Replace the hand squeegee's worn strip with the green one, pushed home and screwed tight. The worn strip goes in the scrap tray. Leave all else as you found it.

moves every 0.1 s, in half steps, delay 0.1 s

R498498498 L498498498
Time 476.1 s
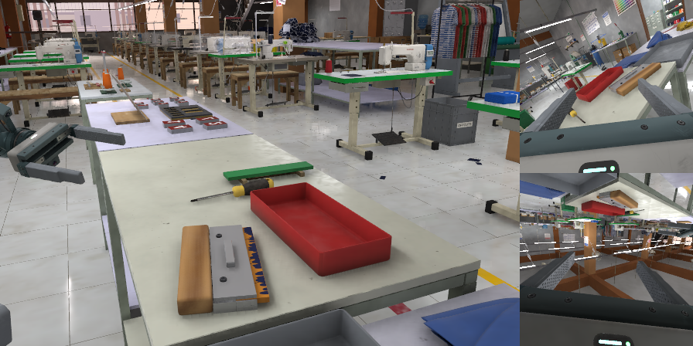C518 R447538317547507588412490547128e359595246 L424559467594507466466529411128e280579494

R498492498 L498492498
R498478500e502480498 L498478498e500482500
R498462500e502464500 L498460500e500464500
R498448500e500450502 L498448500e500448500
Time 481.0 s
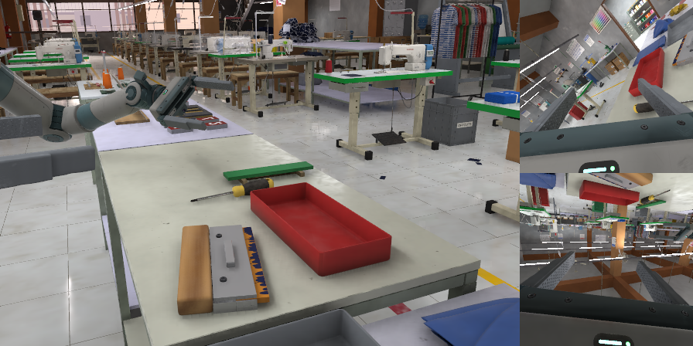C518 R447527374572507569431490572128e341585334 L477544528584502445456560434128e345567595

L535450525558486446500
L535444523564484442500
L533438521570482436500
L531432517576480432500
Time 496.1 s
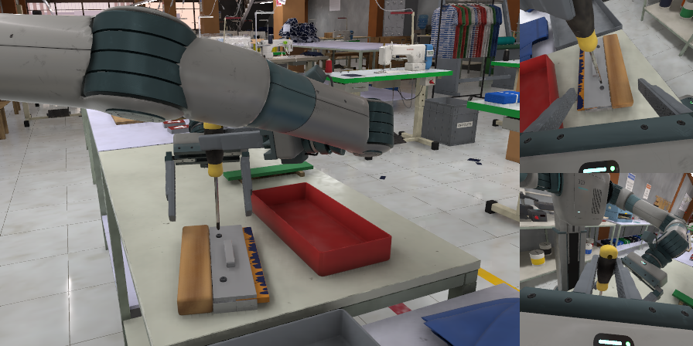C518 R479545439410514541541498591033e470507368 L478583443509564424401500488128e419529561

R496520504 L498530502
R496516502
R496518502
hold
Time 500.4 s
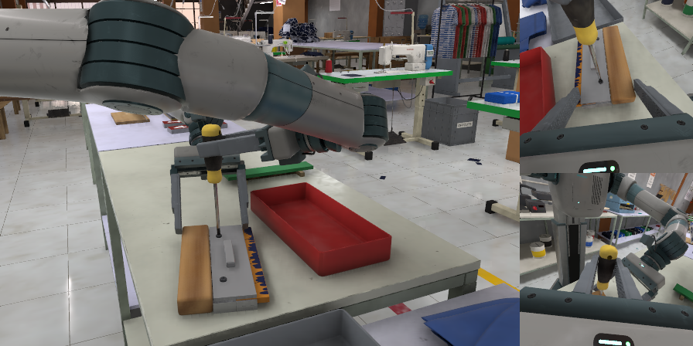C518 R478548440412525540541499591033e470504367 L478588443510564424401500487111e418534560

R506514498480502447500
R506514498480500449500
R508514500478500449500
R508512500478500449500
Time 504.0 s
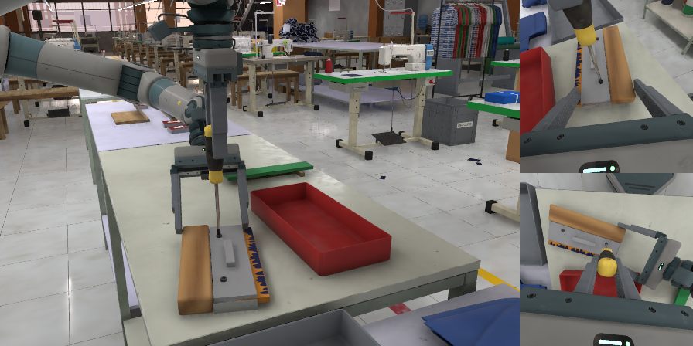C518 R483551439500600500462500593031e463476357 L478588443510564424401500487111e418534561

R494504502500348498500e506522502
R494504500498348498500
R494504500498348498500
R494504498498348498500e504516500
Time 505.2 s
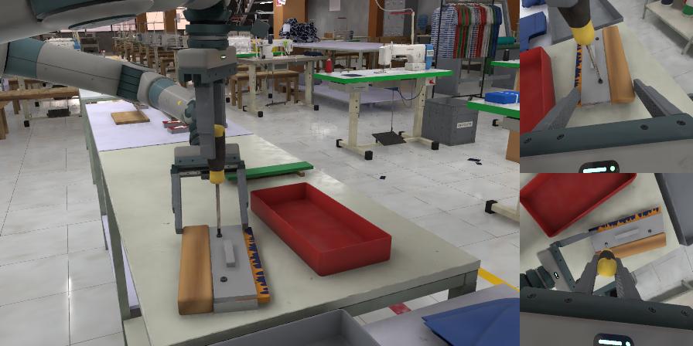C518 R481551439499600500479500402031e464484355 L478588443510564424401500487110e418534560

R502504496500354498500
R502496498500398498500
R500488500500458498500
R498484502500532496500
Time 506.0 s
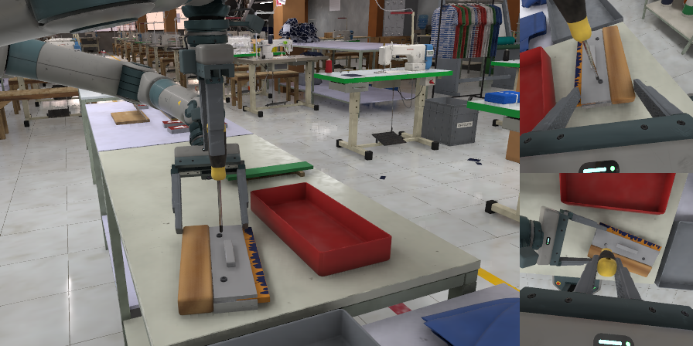C518 R481549438500600500524500403031e464484355 L478588443510564424401500487110e418534560

R496498506500648500500
R498498506502650500500e500488508
R498498506502650500500
R500496504500648500500
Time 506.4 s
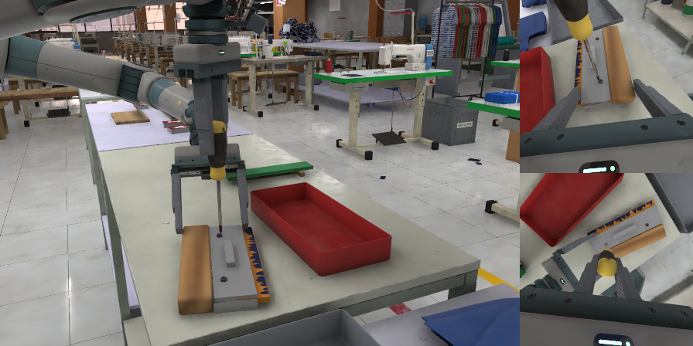C518 R481549439500600500445500416031e464482356 L478588443510564424401500487110e418534560

R500496504500648500500e500484510
R502498504500648498500
R502498502500650498500
R502498500500650498500e498482506
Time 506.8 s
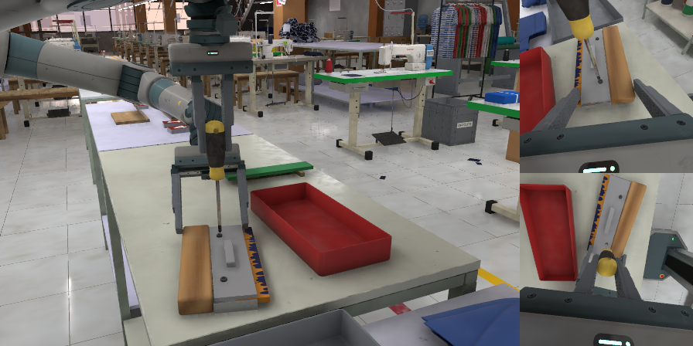C518 R482549440500600500401500485031e464479356 L478588443510564424401500487110e418534560

R502496500500652500500
R502498500500654500500
R500496498500654500500e496478506
R500498498500652500500
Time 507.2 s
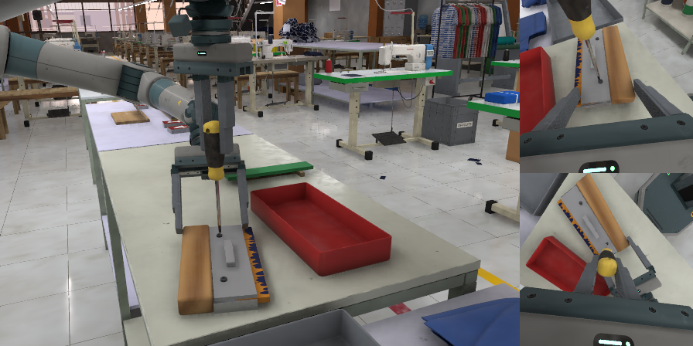C518 R483549439500600500423500564031e463477357 L478588443510564424401500487110e418534560

R500496498500650498500
R500496496500650498500
R498498496500648500500e496482504
R496498496500648500500
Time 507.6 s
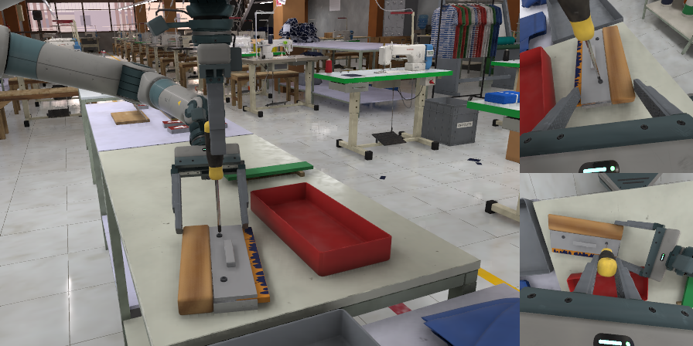C518 R483549439500600500488500599031e462473357 L478588443510564424401500487110e418534560

R496498498500648500500
R494498498500644500500e496480506
R496506498500608500500
R496514500500558500500
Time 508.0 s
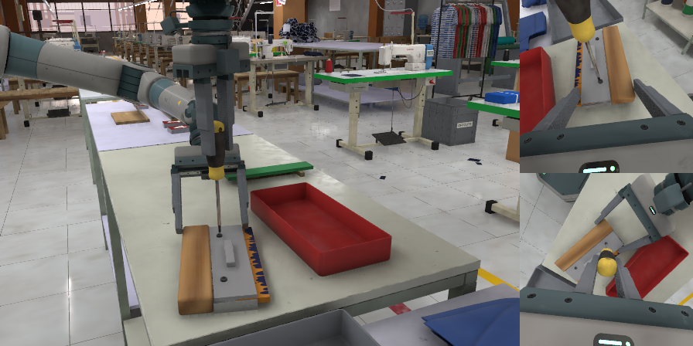C518 R483549438500600500572500569031e461470357 L478588443510564424401500487110e418534560

R496514500500484500500
R498508504500420500500
R500504504500376500500e508522504
R500504504500356500500
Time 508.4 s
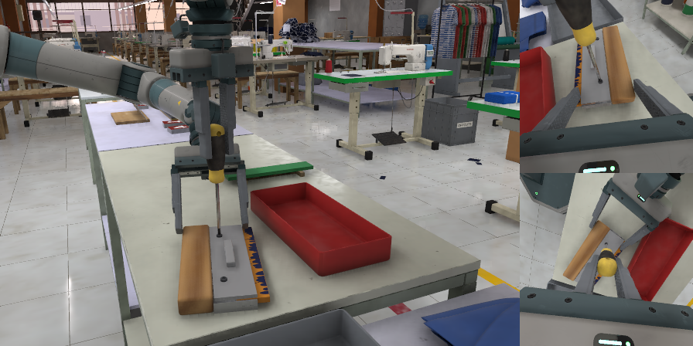C518 R483551438500600500578500563031e461470357 L478588443510564424401500487110e418534560

R498504504500348500500
R498504504500346500500e508522502
R496504504500346500500
R496504504500346500500
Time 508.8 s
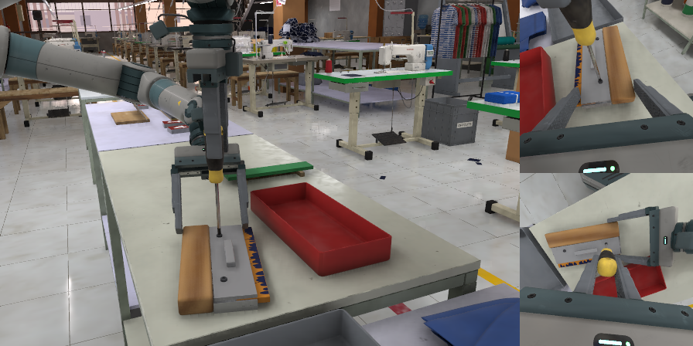C518 R483551439500600500508500600031e462474357 L478588443510564424401500487110e418534560

R494504504500346500500
R494504502498346500500e508520506
R494504502498346500500
R494504500500346498500
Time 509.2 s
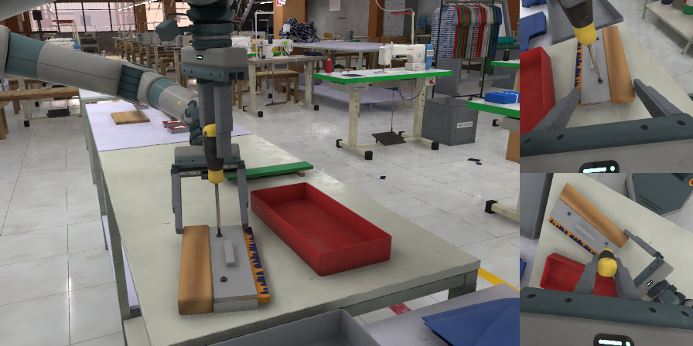C518 R483551439500600500438500579031e463477357 L478588443510564424401500487110e418534560

R494504498500346498500e504518500
R494504498500346498500
R494504496498346498500
R496504496498346498500
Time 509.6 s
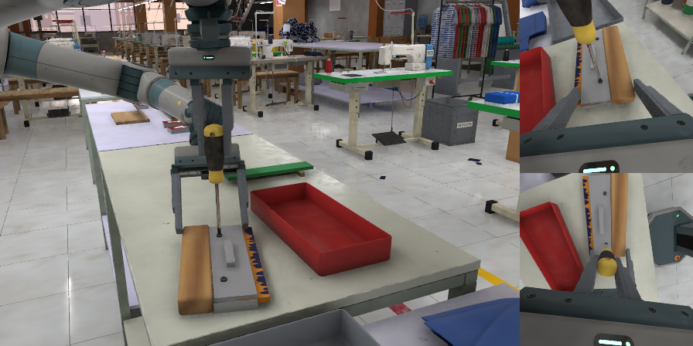C518 R482551440499600501400499494031e464479356 L478588443510564424401500487110e418534560

R496504496500346498500e504520500
R498504494500346498500
R498504494500346498500e502514498
R500504494500346498500
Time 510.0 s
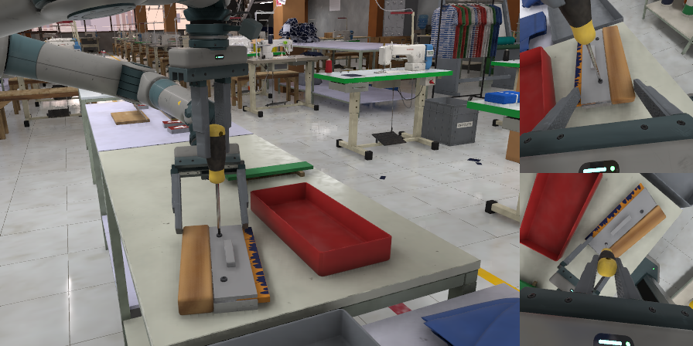C518 R481551439499600500431499428031e464482356 L478588443510564424401500487110e418534560

R500504496500346498500
R502504496500346498500e502516496
R502504496500348498500
R502504498500384498500
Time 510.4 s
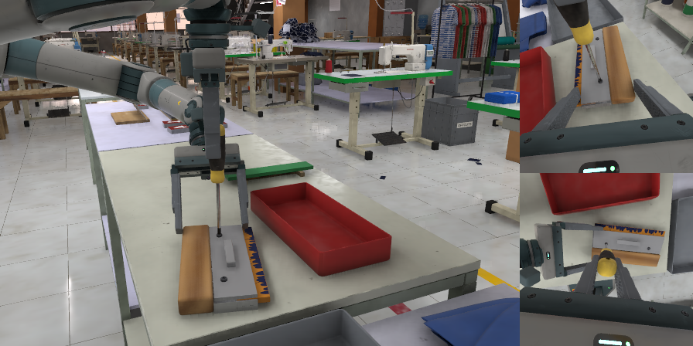C518 R481551438499600500519500402031e464484355 L478588443510564424401500487110e418534560

R500504498500430496500
hold
hold
hold
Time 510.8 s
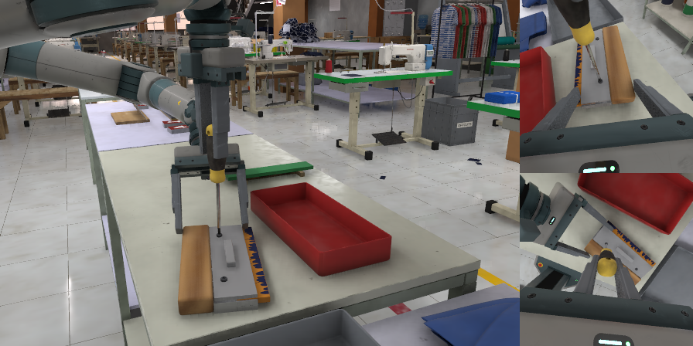C518 R481551438499600499563500422031e464486355 L478588443510564424401500487110e418534560

R500504500500498498500
hold
hold
R498496502500508498500
R498488502500524498500
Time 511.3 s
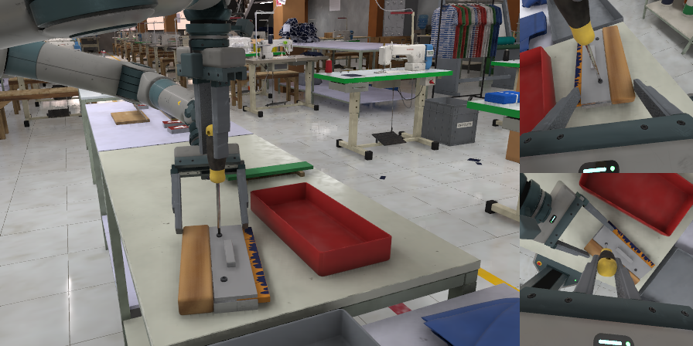C518 R481551438499600500565500424031e464486355 L478588443510564424401500487110e418534560

R498486504500564498500
R496486504500602498500e498482502
R494492504500630498500e498480504
R494494506500642498500e500482508
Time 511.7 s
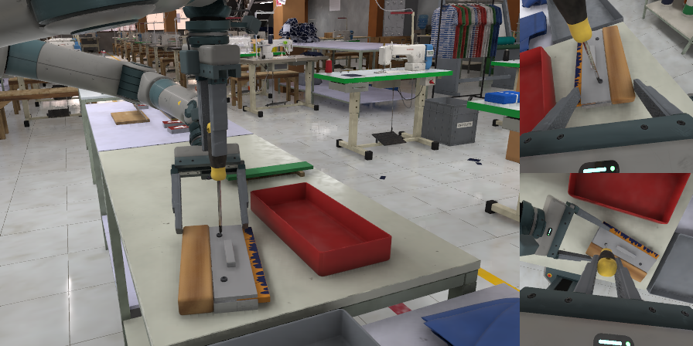C518 R481549438500600500541500409031e464484355 L478588443510564424401500487110e418534561

R496496508500648500500
R498498508500648500500e500484506
R498498506500650500500
R500498504500650500500
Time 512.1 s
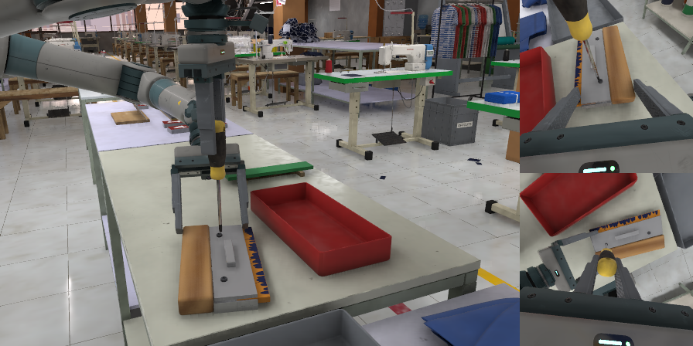C518 R481549439500600500462500408031e464482356 L478588443510564424401500487110e418534561

R500496504502650498500
R502498504500648498500e500486508
R502496504500648498500
R502496504500648500500e498480508
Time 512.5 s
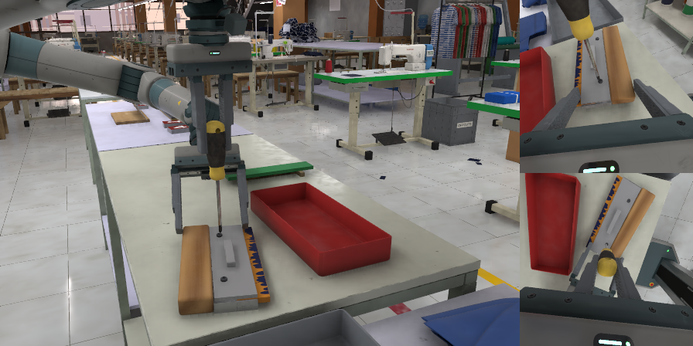C518 R482549439500600500406500467031e464479356 L478588443510564424401500487110e418534561

R502498502500650500500
R502498500500654500500
R502498498500656498500e496480502
R500496498500656498500
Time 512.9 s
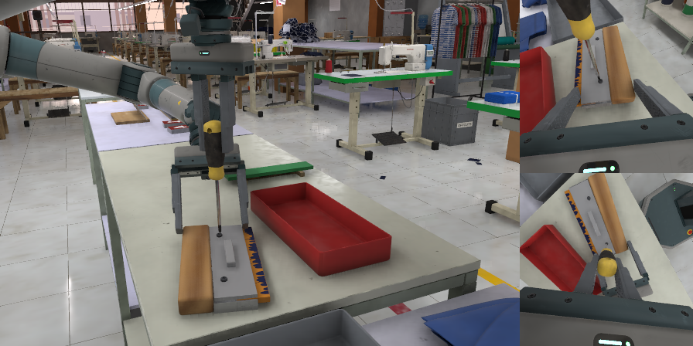C518 R482549440500600500408500538031e463476357 L478588443510564424401500487110e418534561

R500496496500656498500
R500496496500654500500e496480504
R498498496500652500500
R498496496500650500500
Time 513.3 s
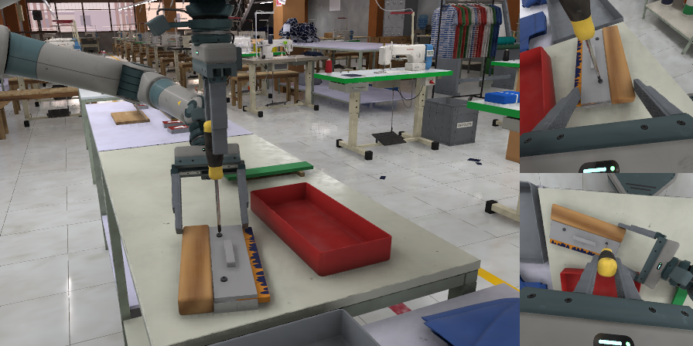C518 R483549439500600500481500598031e462473357 L478588443510564424401500487110e418534560

R496498496500648500500e494480504
R496498496500648500500
R494500496500638500500
R494508498500598500500
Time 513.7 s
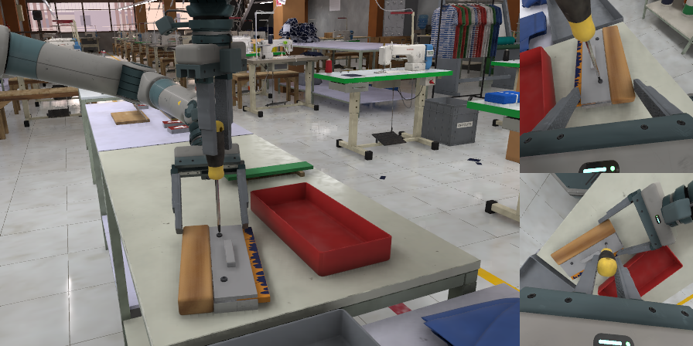C518 R483549438500600500560500580031e461469357 L478588443510564424401500487110e418534561

R496514500500544500500
R498514502498470500500e508510508
R500508504500410500500e508516506
R500504506500370500500e510522506
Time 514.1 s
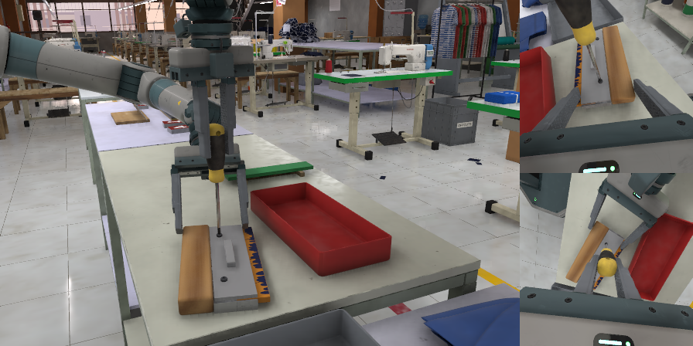C518 R483551438500600500584500554031e461469357 L478588443510564424401500487110e418534561

R500504506500354500500
R498504506500348500500
R498504506500346500500e510528502
R496504504500346500500
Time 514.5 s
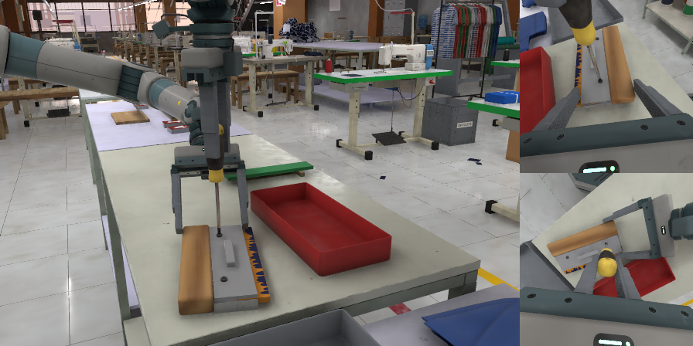C518 R483551439500600499525501597031e462472357 L478588443510564424401500487110e418534560

R496504504500346500500e506518500
R494504504500346500500
R494504502500346500500
R494504502500346500500
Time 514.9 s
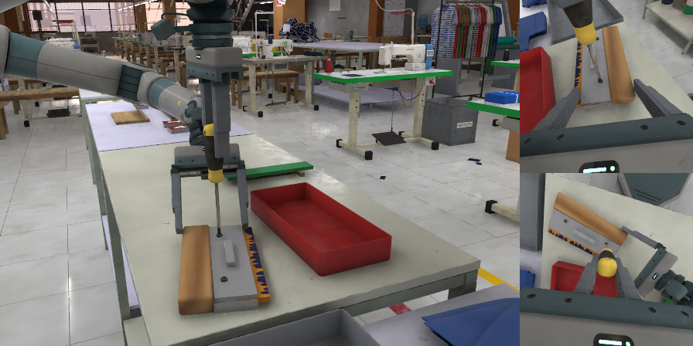C518 R483551439500600500453500588031e463475357 L478588443510564424401500487110e418534560

R492504500500346500500e506522500
R492504500500346500500e504516500
R492504498500346498500
R494504498500346498500
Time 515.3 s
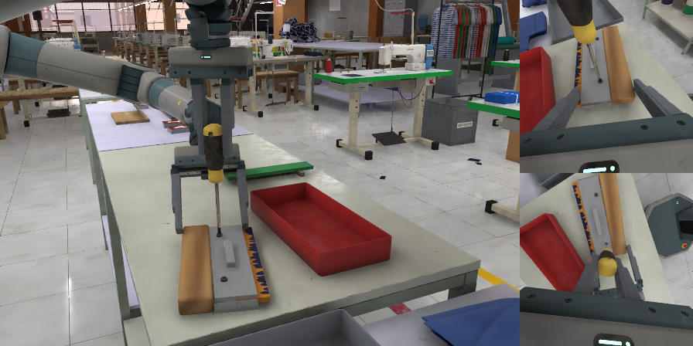C518 R482551440500600500401500512031e463478357 L478588443510564424401500487110e418534560

R494504498500346498500
R496504496500346498500e504520500
R496504496500346498500
R498504496500346498500
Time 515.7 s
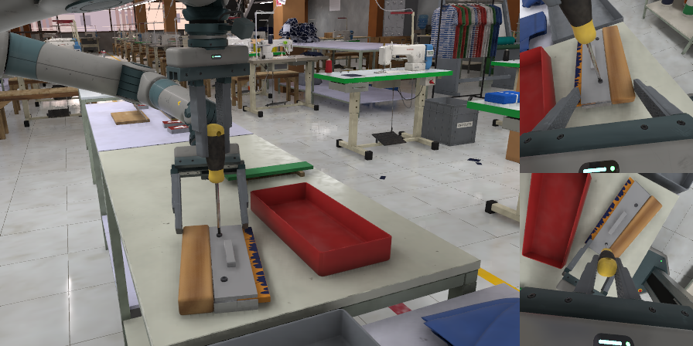C518 R481551439500600500426500433031e464481356 L478588443510564424401500487110e418534561

R498504496500346498500e504520500
R500504494500346498500
R502504496500346498500
R502504496500354500500e502516496
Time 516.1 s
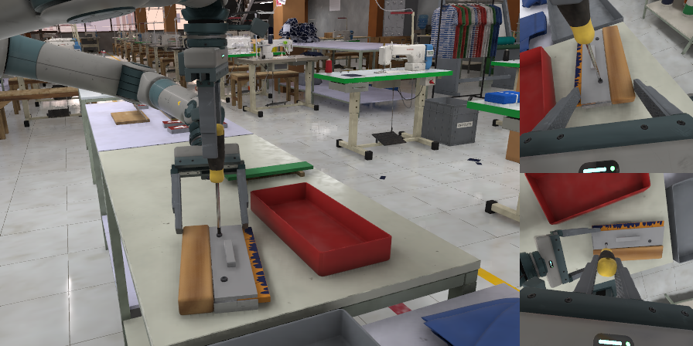C518 R481551439500600500502500400031e464483355 L478588443510564424401500487110e418534560

R500494498
R500486500500464498500
R496486502500538498500
R496486504500592498500
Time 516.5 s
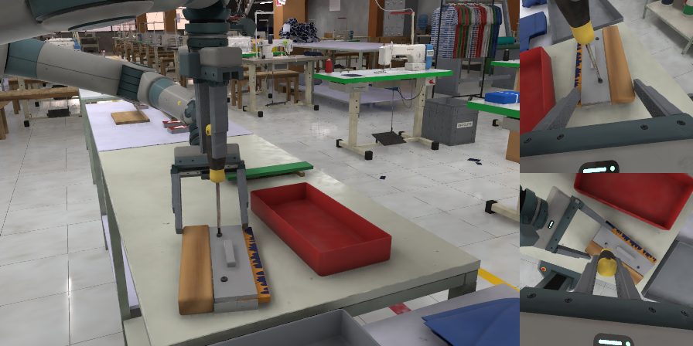C518 R481550438499600500558500419031e464484355 L478588443510564424401500487110e418534561

R494492506500626500500e500484506
R496496506500642500500e500482508
R496498506500648500500
R498498506500648500500
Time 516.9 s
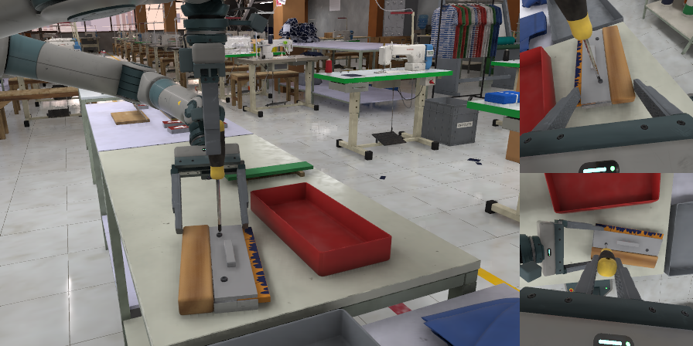C518 R481549438500600500503500400031e464482355 L478588443510564424401500487110e418534561

R500496506502648498500e500486510
R500496506502648498500
R500496506500650498500e498480508
R500498504500650500500
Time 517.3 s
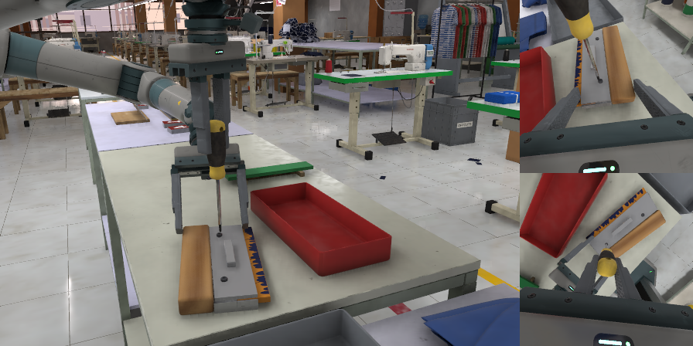C518 R481549439500600500428500431031e464479356 L478588443510564424401500487110e418534561

R502498504500650500500
R502498502500652500500e498480508
R502496502500654500500
R502496500500656498500
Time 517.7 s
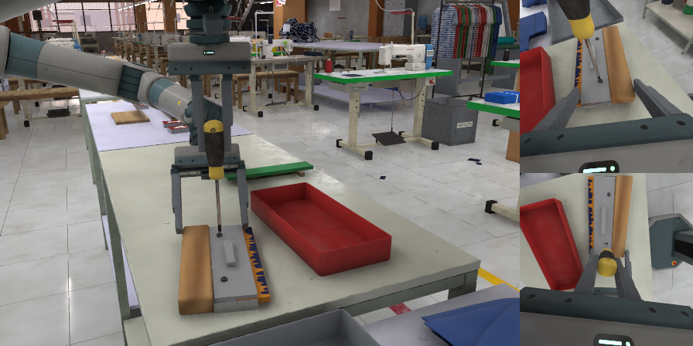C518 R482549440500600500400500508031e463476357 L478588443510564424401500487110e418534561

R502498498500658498500
R502498498500658498500e496480504
R502498496500656500500
R500496496500652500500
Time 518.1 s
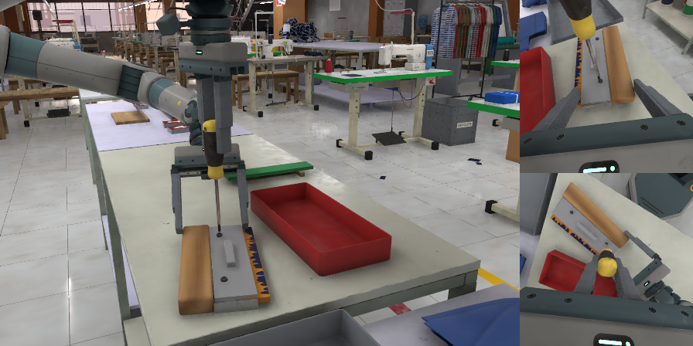C518 R483549439500600500443500582031e462473357 L478588443510564424401500487110e418534561

R498496496500650500500e494478504
R498498496500650500500
R496498496500650498500
R496498496500650500500e494476506
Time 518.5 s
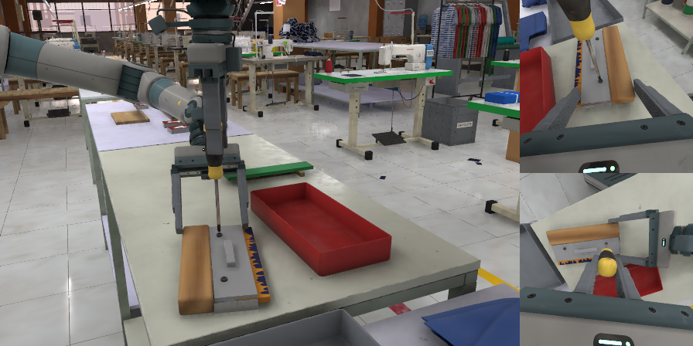C518 R483549439500600500525500597031e461469357 L478588443510564424401500487110e418534561

R494496496500636500500
R496496498500594500500
hold
hold
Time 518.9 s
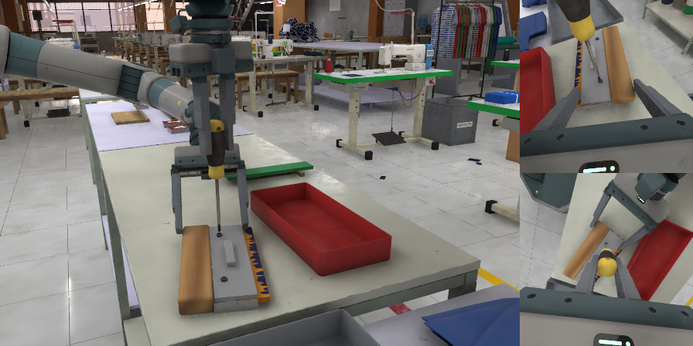C518 R483549438500600500584500554031e460466357 L478588443510564424401500487110e418534561

hold
R496498502500502500500
hold
hold
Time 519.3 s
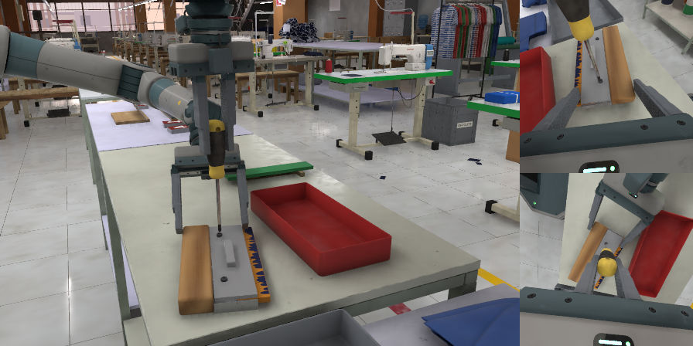C518 R483549438500600500589500546031e460465357 L478588443510564424401500487110e418534561

R496498502
R496500502
R496506502
R496512502500492500500
R498512504500454500500
R498506504500408500500
